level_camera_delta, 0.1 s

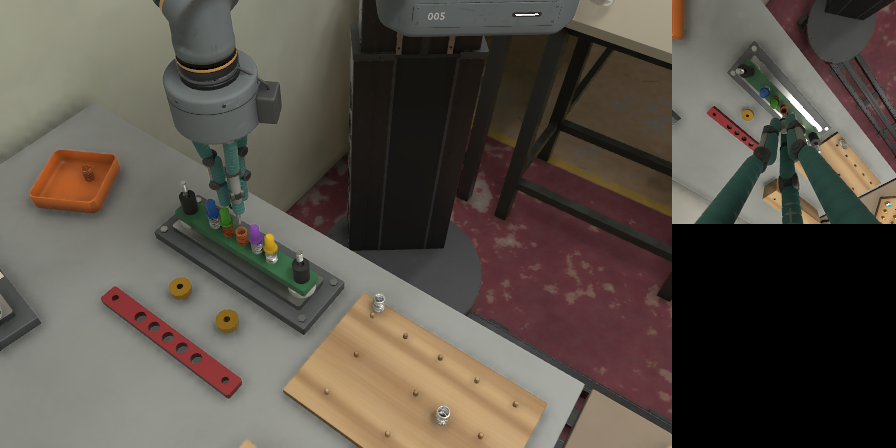R -133 592 535, 0 100 0, 59 0 81, 11. Base. Camera 737, 0 77 64, 100 0 0

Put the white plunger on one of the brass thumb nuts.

R494475493503500501496 B500500500
